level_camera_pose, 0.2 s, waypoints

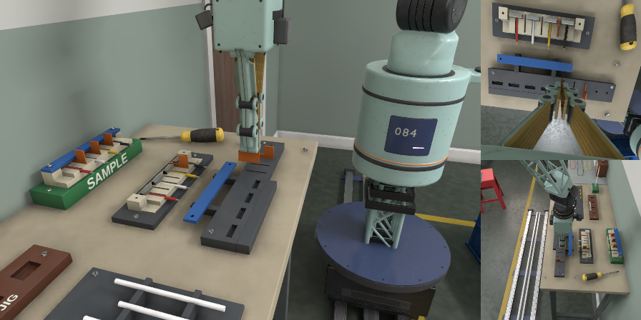R 13 251 568, -1 100 0, 31 0 95, 1. Base. Camera 336, -1 46 89, 100 2 0
R503563392499600500531500595001 B500500500

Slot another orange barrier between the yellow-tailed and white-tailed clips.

R493562391500600500531500595000
